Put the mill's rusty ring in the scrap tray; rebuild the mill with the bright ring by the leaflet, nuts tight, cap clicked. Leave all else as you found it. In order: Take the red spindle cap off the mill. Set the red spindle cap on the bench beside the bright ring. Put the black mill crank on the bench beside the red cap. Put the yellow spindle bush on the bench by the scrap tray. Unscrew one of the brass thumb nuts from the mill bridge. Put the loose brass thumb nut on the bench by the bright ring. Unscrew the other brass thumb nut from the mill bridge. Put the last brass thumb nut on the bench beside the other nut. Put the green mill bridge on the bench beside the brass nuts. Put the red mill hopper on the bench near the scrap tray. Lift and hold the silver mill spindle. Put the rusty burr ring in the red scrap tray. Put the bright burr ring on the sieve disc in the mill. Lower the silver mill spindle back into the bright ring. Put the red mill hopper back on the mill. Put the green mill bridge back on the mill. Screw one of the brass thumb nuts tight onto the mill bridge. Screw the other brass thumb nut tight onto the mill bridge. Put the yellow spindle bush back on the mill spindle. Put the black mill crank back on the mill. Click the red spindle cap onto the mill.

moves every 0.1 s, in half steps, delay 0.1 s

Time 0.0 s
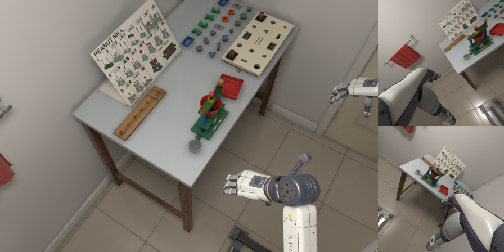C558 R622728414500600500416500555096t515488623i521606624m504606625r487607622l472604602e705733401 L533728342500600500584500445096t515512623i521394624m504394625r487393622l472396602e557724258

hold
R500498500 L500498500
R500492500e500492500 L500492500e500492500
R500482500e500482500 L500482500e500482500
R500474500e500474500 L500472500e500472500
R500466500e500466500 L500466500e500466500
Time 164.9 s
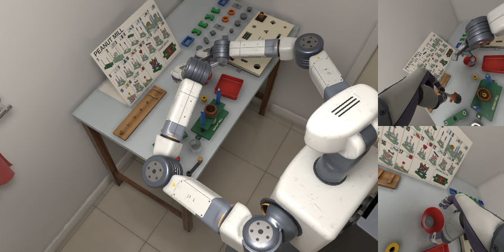C558 R505784510500600500444500583076t515502625i524592626m507594626r490540566l479539560e596717468 L486740449500600500543500410000t515463624i516445625m507456563r490459557l478459551e470728358

R510412422498466500500t500501500m500495500r500500501l500501500 L406506470
R509420416498466500500t500499500i500499500m500499500l500500501 L414518474t502487496r500498500
R509430410498466500500t501505500i500498500m500498500r500500498l500500499e543462501 L439524481
R510436402498466500500t500498500i500500499m500499500r500500499l500499500 L466526489500498502500
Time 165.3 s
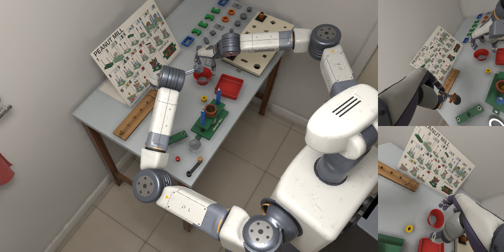C558 R507767493500600500425500567069t515505625i524589626m506589626r490540566l479539560e607709469 L467741443500600500543500410000t515463624i516445625m507455563r490457556l478458551e463729348

R513450397498466500500t500503500i500497500m500496499r500500499l500500499 L489518496
R515466391500466500500t500499499i500499500m500499499r500500501l501500500
R514498395500466500500t500505500i500497501m500497500r500500499l500500499
R510532404498466500500t500498499i500502500m500502500r500500501l500500501
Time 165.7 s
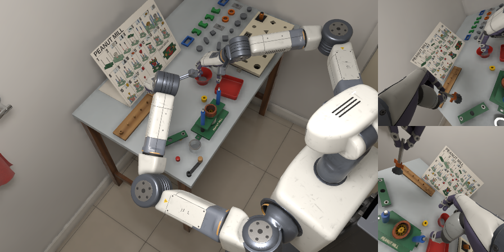C558 R509758472499600501412499547064t515507625i524586625m506587625r490540565l479539559e614704469 L465744442500600500544500410000t515463624i516445625m507455563r490457556l478458551e462731345

R508568424498468500500e504522501
R505592446498468500500 Le498494500
R505600468498470500500t500499500
R503592486500474500500
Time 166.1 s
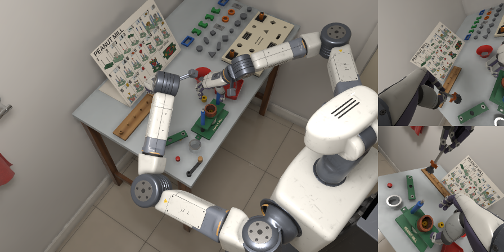C558 R511772457500600500403500525068t515505624i524588625m506588625r490540566l479539560e615708469 L464744442500600500544500410000t515463624i516445625m507455563r490457556l478458551e462731346

R503578495500482500500
R500556498
R500534500
hold
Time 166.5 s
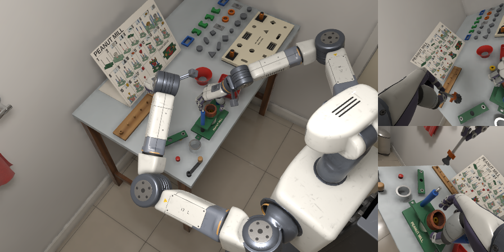C558 R511787456500600500401500514068t515505624i524588625m506588625r490540566l479539560e613715470 L465745442500600500544500410000t515463624i516445625m507455563r490457556l478458551e462731345

R500502500
hold
Rt500513500i500488500m500488500
hold
